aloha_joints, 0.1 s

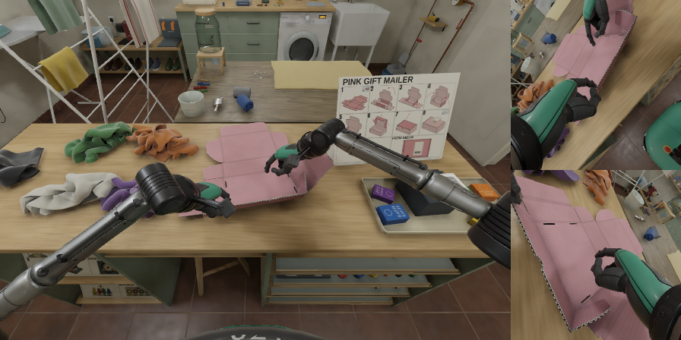R joints 55 37 -66 87 62 -58 -1, 525 -91 70, -8 -7 -99, 70 71 -10, 0, tips 33 78 94, 29 110 121, 5 40 64, -10 38 59, -22 37 54. L joints 17 41 -39 131 28 -87 36, 360 106 102, -15 4 -99, -94 31 15, 0, tips 33 -78 95, 29 -110 121, 6 -40 64, -10 -37 59, -22 -38 54. Torso joints 364. Base. Head 0 46. Camera 93 1 571, 68 0 -73, 0 -100 0
[0.303, 0.713, -0.679, 2.283, 0.486, -1.511, 0.632, 0.00, 0.033, -0.078, 0.095, 0.029, -0.110, 0.121, 0.006, -0.040, 0.064, -0.010, -0.037, 0.059, -0.022, -0.038, 0.054, 0.953, 0.638, -1.147, 1.516, 1.087, -1.004, -0.018, 0.00, 0.033, 0.078, 0.094, 0.029, 0.110, 0.121, 0.005, 0.040, 0.064, -0.010, 0.038, 0.059, -0.022, 0.037, 0.054, 0.364, 0.000, 0.000, 0.000, 0.001, 0.798]

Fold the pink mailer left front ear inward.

[0.173, 0.765, -0.673, 2.335, 0.376, -1.498, 0.772, 0.00, 0.033, -0.078, 0.094, 0.029, -0.109, 0.121, 0.006, -0.040, 0.064, -0.010, -0.037, 0.059, -0.022, -0.037, 0.055, 0.912, 0.583, -1.174, 1.418, 1.055, -0.929, -0.052, 0.00, 0.033, 0.078, 0.095, 0.029, 0.111, 0.121, 0.005, 0.040, 0.064, -0.010, 0.038, 0.058, -0.022, 0.038, 0.054, 0.364, 0.000, 0.000, 0.000, 0.003, 0.797]
